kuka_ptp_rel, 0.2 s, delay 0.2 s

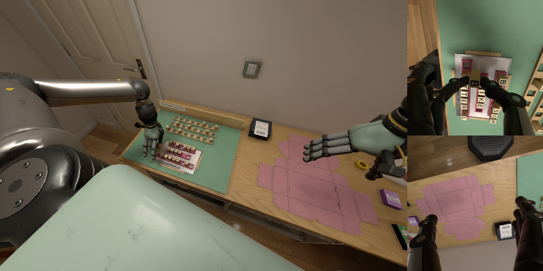R joints 143 41 -124 123 -73 34 75, 436 -211 376, 0 0 -100, 0 100 0, 126, tips 0 -75 145, 23 74 147, 0 74 147, -23 74 147. L joints 99 81 -118 116 -76 -5 -48, 362 438 110, -7 0 -100, 99 14 -7, 13, tips 0 16 145, 23 -82 143, 0 -15 146, -23 -81 144. Torso joints 796. Base. Head 28 53. Camera 119 36 715, 53 28 -80, 47 -88 0

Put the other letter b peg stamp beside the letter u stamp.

L: PTP_REL {A1 -0.35, A2 0.40, A3 -0.15, A4 0.51, A5 0.31, A6 -0.47, A7 0.05}
L: GRIP(0.1)
